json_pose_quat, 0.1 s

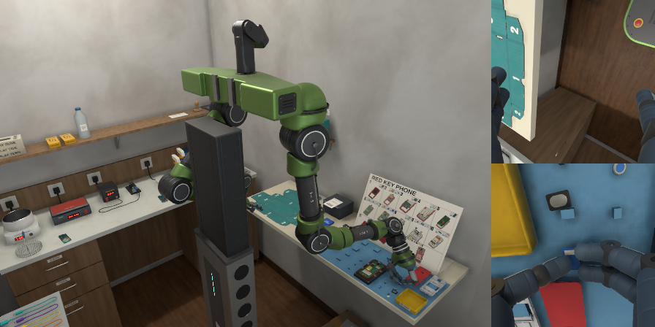R 450 -399 915, 0 -5 -100, -1 100 -5, 3, tips 0 -10 130, 12 10 131, -12 11 131. L 160 232 1010, 45 6 -89, -88 -13 -45, 126, tips 0 75 145, 12 -74 147, -12 -74 147. Base. Camera -588 -930 1931, 49 77 -41, 83 -56 -6
{"right": {"position": [0.450, -0.399, 0.915], "rotation": [0.000, 0.004, -1.000, 0.026], "gripper": 0.003, "thumb": [0.000, -0.010, 0.130], "index": [0.012, 0.010, 0.131], "middle": [-0.012, 0.011, 0.131]}, "left": {"position": [0.160, 0.232, 1.010], "rotation": [0.176, -0.735, 0.637, -0.152], "gripper": 0.126, "thumb": [0.000, 0.075, 0.145], "index": [0.012, -0.074, 0.147], "middle": [-0.012, -0.074, 0.147]}, "base": [0.000, 0.000, 0.000]}

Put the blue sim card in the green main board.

{"right": {"position": [0.449, -0.398, 0.919], "gripper": 0.000, "thumb": [0.000, -0.008, 0.128], "index": [0.012, 0.007, 0.130], "middle": [-0.012, 0.008, 0.129]}}
